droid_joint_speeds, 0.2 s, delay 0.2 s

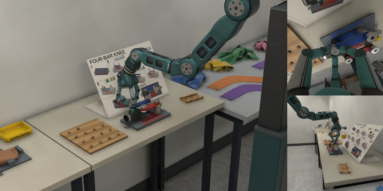R joints -4 29 67 13 -66 156, 577 54 101, -11 -6 -99, -89 -44 13, 28, tips 0 -23 152, 18 11 152, -19 11 152. Torso joints 832. Base. Camera -677 1552 1052, 56 -71 -42, -79 -62 -1

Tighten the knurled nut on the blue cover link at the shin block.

[0.22, 0.23, -0.48, 0.90, -0.72, -2.01, 0.78, 0.000, 0.000, 0.000, 0.000, 0.000, 0.000, 0.000, 0.000, 0.000, 0.000, 0.000, 0.000, 0.00]
